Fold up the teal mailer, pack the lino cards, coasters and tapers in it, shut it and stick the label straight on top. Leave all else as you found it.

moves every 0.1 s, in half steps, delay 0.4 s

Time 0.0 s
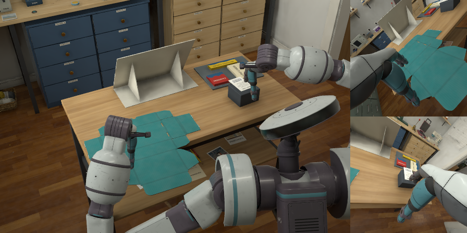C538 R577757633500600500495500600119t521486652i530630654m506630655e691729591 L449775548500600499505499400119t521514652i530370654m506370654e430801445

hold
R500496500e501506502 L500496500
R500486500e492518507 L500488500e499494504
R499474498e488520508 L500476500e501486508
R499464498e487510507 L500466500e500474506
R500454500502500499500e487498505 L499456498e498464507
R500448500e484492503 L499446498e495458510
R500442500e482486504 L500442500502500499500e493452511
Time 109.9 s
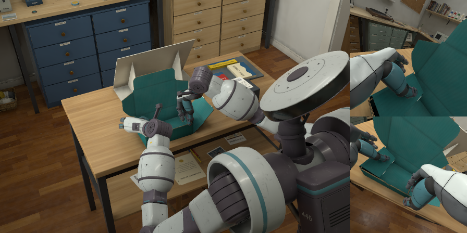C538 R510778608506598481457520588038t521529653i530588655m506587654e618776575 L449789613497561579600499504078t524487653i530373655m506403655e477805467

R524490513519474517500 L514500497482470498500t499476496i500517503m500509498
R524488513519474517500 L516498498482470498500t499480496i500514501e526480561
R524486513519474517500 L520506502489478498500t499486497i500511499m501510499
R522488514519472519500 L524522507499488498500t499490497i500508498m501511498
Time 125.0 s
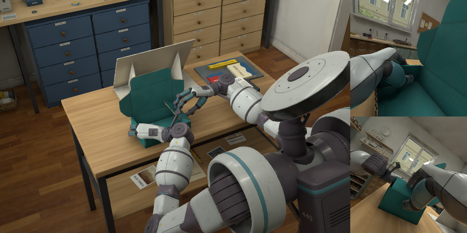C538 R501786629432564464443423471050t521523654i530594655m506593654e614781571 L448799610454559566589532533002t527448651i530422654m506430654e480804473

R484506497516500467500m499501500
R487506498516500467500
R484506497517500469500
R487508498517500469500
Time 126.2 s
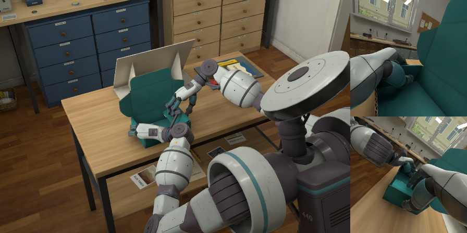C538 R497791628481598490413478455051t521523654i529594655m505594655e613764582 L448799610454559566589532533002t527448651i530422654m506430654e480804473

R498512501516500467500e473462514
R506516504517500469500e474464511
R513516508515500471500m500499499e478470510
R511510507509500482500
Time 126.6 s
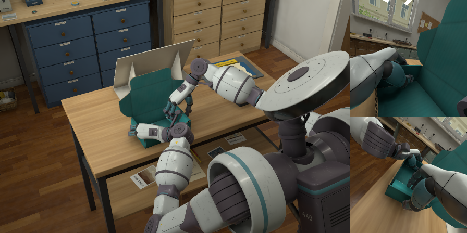C538 R497793628504600502411504454050t521523654i529594655m506594655e608757585 L448799610454559566589532533002t527448651i530422654m506430654e480804473

hold
hold
hold
Rt501511500i500501500m500501501
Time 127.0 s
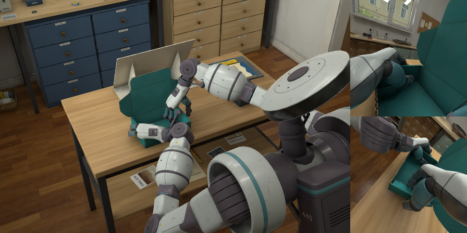C538 R499796629525596513415528456050t521523654i529594655m506594654e604751587 L448799610454559566589532533002t527448651i530422654m506430654e480804473

Rt501514500m500501500
Rt503524496i500497500m500496500
Rt503523494i501494501m499494502
Rt504523493i502487498
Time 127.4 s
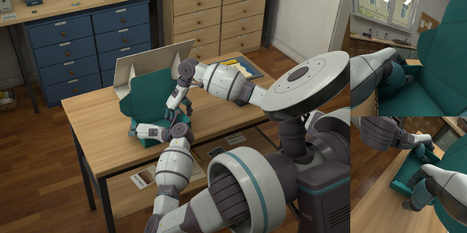C538 R500796630526596513415529456050t521523654i529594655m506594654e604751587 L449799610454559566589532533002t527448651i530422654m506430654e480804473

Rt503522492i503486497
Rt502521492i502486497
Rt501522492i502487497
Rt501522491i501487497
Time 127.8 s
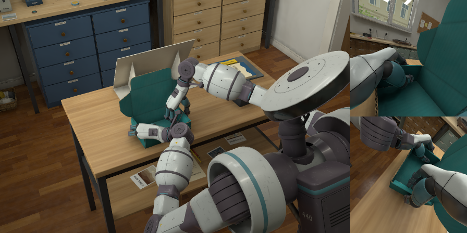C538 R500796630526596513415529456027t524545651i530591655m506592656e604751587 L449799610454559566589532533002t527448651i530422654m506430654e480804473

hold
hold
hold
hold
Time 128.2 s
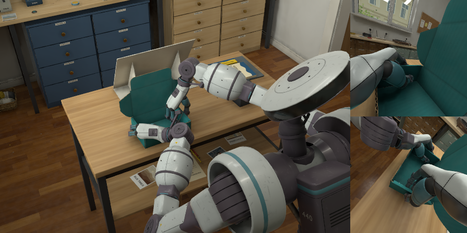C538 R500796630525596513415528456023t525547651i534589654m505592657e604751587 L449799610454559566589532533002t527448651i530422654m506430654e480804473

Rt497498501i495497500m501491497
Rt498507498i495491499m501488496
Rt500517494i496485497m501486495
Rt502521492m500491497
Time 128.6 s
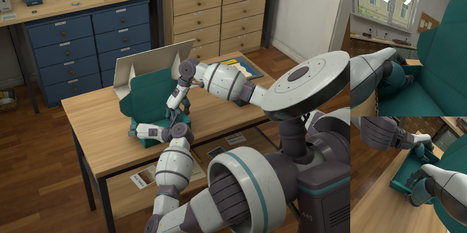C538 R500796630525596513415528456022t525547651i535588654m505591657e604751587 L448799610454559566589532533002t527448651i530422654m506430654e480804473

Rt502523492
Rt502522492m500493498
Ri499489497m500493498
Rt502520492i499489497
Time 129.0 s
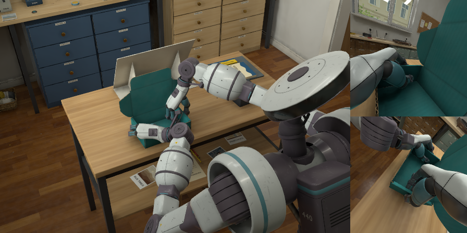C538 R500796630525596513415529456020t523544652i530584654m506586655e604751587 L448799610454559566589532533002t527448651i530422654m506430654e480804473

hold
Rt502520492i500490497m500495499
hold
hold
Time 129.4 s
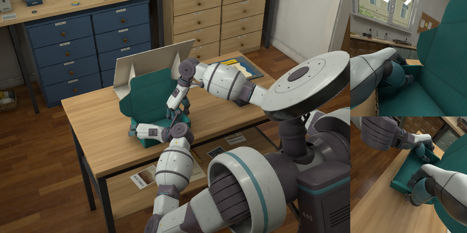C538 R500796630526596513415529456013t523548651i530581653m506582654e604751587 L448799610454559566589532533002t527448651i530422654m506430654e480804473

Rt502520492
hold
hold
hold
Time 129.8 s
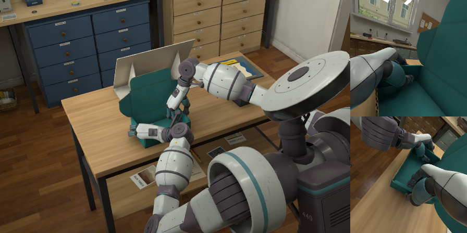C538 R500796630526596513415529456010t522550651i530579653m506580654e604751587 L448799610454559566589532533002t527448651i530421654m506430654e480804473

Rt500507499i500492499m500491499
Rt502516495i500487495m501488494
Ri500488496
Rt502517494i500492496m500493495
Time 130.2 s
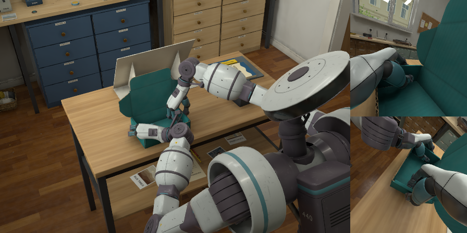C538 R500796630526596513415529456008t522551651i530578653m506580654e604751587 L448799610454559566589532533002t527448651i530421654m506429654e480804473

Rt502518494m500495498
Rm500496499
Ri500493498
hold
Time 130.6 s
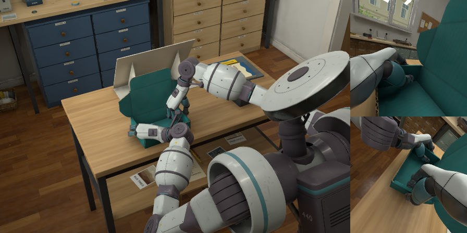C538 R500796630526596513415529456005t522549652i530574652m506575652e604751587 L448799610454559566589532533002t527448651i530421654m506429654e480804473

hold
Rt500505498i499504501m500501501
Rt501514495i499498500m500498500
Rt502522491i499492498m500495499
hold
Rt502522491i500491497m500494498
hold
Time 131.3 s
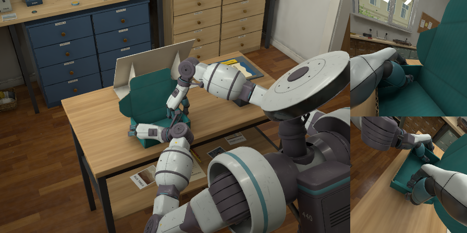C538 R500796630526596513415529456007t522549652i530576652m506576653e604751587 L448799610454559566589532533002t527448651i530421654m506429654e480804473

R496506499
R496510499
R496514499
R496518499499500498500
R496524499
R496528501
R498530501
R498530501
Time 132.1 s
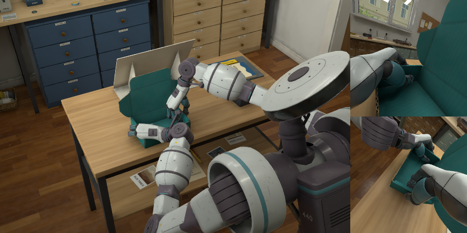C538 R500796630525596513415529456005t522549652i530574652m506575653e604751587 L448799610454559566589532533002t527448651i530421654m506429654e480804473

hold
hold
hold
R498508501 L501504504
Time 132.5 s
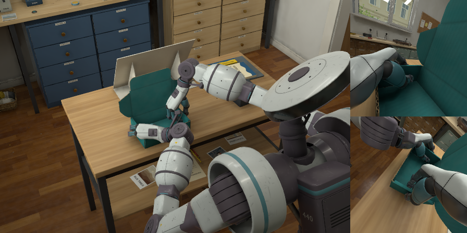C538 R500797630525596513415529456005t522548652i530572651m506573652e603752587 L448799610454559566589532533002t527448651i530421654m506429654e480804473

R503498503 L506500504
R526498512 L527500516
R550498523 L552500528508504504500
R566500530500502500500 L569500533e533502529
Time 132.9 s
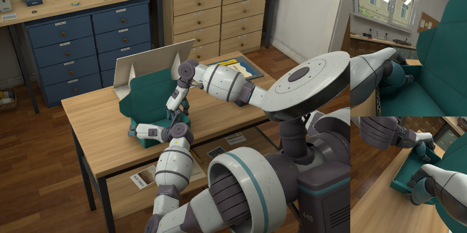C538 R500797630526596513415529456005t522548652i530573651m506574652e603752587 L448799610454559566589532533002t527448651i530421654m506429654e480804473

R566500532 L570502535e532500531
R564502531499502498500 L567502534503502501500e535500532
R561504527499502498500 L564504532e538502531
R562502527 L564504532503502501500e538500531
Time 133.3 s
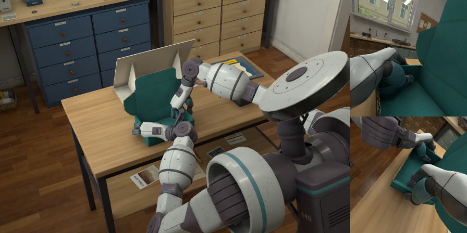C538 R508797634526596513415529456005t522549652i530573652m506574652e611752588 L456799614454558568589532533002t527448651i530421654m506429654e484805477

R561502527499502498500 L564502531503504501500e535498528
R538502518 L543502519
R513502506 L517504507
L503504501
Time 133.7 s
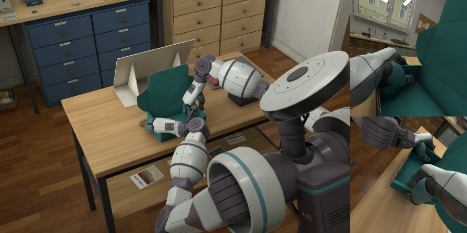C538 R522797640526596513414529457005t522549652i530574652m506574652e621753589 L470799621455558568589533532002t527448651i530421654m506429654e492804485

hold
R500500500500500500500
hold
hold
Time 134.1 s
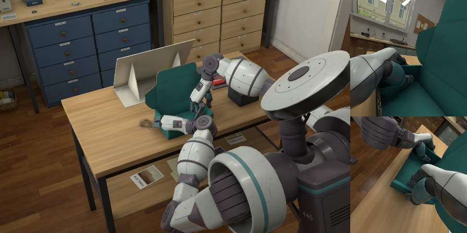C538 R527797642526596512414529458005t522549652i530574652m506574652e625752589 L475799624455558568589533531002t527448651i530421654m506429654e495804488

hold
Rt502519493i499493498 Lt500484494i500511497m500506498
Rt501508497i500497499m500498499 Lt500493498i500505499m500502499
Rt500499500i501500500m500501500 Lt500501500i500499500m501500500
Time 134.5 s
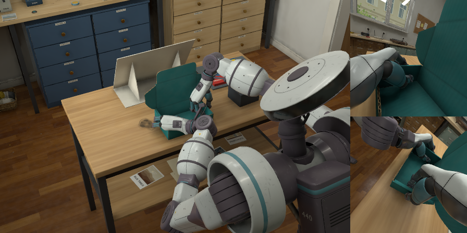C538 R527797642526596512414528458005t522549652i530574652m506574652e625752589 L475799624455558568589532531002t527448651i530421654m506429654e495804488

Ri500501500 Lm500499500
Rm500501500
Rt500500499i500502500m500501500 Lt500501500i500499500m500499500
Rt500499499i500503500m500503500 Lt500502500i500498500m500498500
Rt500493500i500509501m500507501 Lt498509500i500493500m500492499
Rt500483500i500513502m500511501 Lt496518501i500489500m500488500
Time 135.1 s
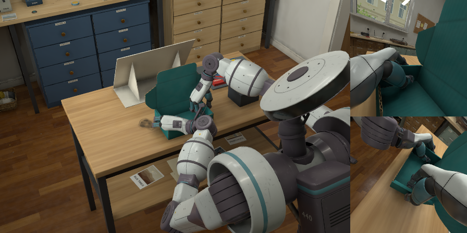C538 R527797642526596512414529458009t522546653i530575652m506575652e625752589 L475799624455558569589532531006t527450652i530419654m505428654e495804487

Rt500481500i500516502m500513501 Lt496519501i500488500m500487500
Rt499484500i500516501m500513501 Lt496517501i500488500m500488500
Rt499490501i500511501m500510501 Lt498512500i500490500m500490500
Rm500505501 Lt498508500i500494500
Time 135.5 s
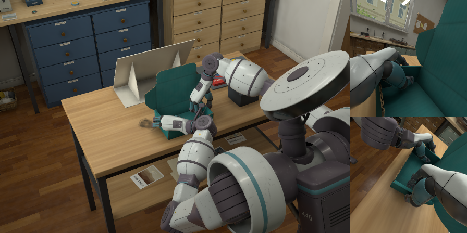C538 R527797642526596512414529458023t522539653i530583653m506582653e625752589 L475799624456557569589532531021t526458652i530413654m505421654e495804487

Ri500501500m500501500 Li500498500
Ri500499500m500499500 Li500501500
Ri500498500 Li500502500
R500500500i500497500 L500500500i500503500
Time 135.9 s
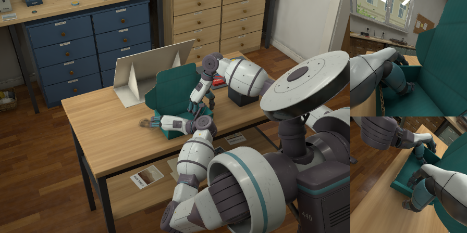C538 R527797642526596512414529458055t521522653i530599655m505596654e625752589 L475799624456557569589532531052t522476653i530400654m506407654e495804487

R498478501 L500480500i500503500
R496450499i500497500 L500452500i500503500
R497430499 L500430500i500503500e491486518
R499430498 L499428498i500503500e488484519
R504438501 L496436482496504499500e478488504
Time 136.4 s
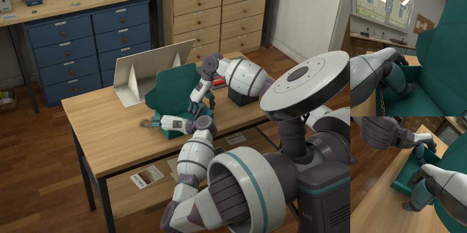C538 R527795642526596512414529458054t521522654i530596655m505595654e625752589 L475797624456557569589532531054t521478653i530402654m506406654e495804488

R510448505500502500500 L493446462489510498500
R529466509498506505500 L487460439480518497500
R547480513497510510500 L485476422475522496500e443506442
R558490515496512512500 L485486416473524495500e436504433
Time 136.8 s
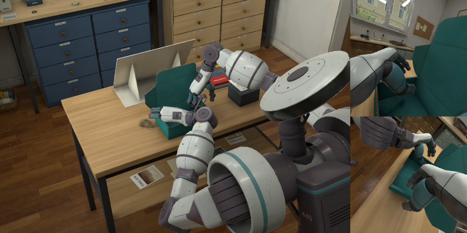C538 R527781642526596513414529458053t521522654i530594655m505595654e624746592 L475783622456558569590533530052t521478653i530406654m506406654e492801490

R559492517496512512500 L485488416471526495500e439500435
R559492517496512512500 L485490416471526495500e442496438
R560492519498512511500 L483488417471526495500e443490440
R559492517496510512500 L483490417470526494500e444486443
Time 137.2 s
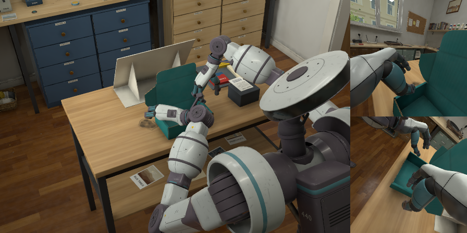C538 R535775645521597510410523463053t521522654i530594655m505595654e633746591 L473777607468570564594533510052t521478653i530406654m506406654e481802479

R559490517496510512500 L483488417470524494500e445482445
R559492517496512512500 L483490417470524494500e446478449
R560490519498512511500 L483490417470526494500e447476451
R559494517496512512500 L485492416470526494500e449476452
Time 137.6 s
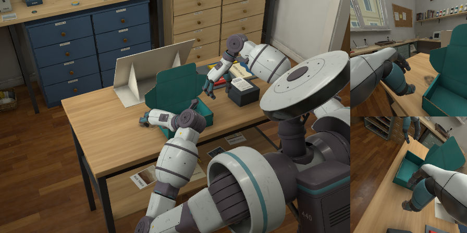C538 R547773649513599506406514470053t521522654i530594655m505595654e646748589 L471775589483583553594529485052t521478653i530406654m506406654e469800465

R559492517496512512500 L485490416470526494500e452472453
R559490517496510512500 L484488419468524494500e455468456
R559492517498510511500 L484490419469524496500
R559494517498512511500 L484492419470526494500
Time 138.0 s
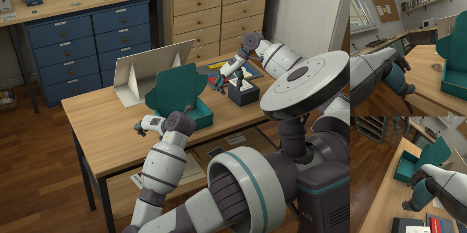C538 R560772652504600502402504478053t521522654i530594655m505595654e658750586 L468774570494593536590520462052t521478653i530406654m506406654e458796454

R558494515495512510500 L487492420470526494500e439446447
R539494509496508508500 L490492446479516495500e442444461
L493496479490506497500
R501504502 L497502499
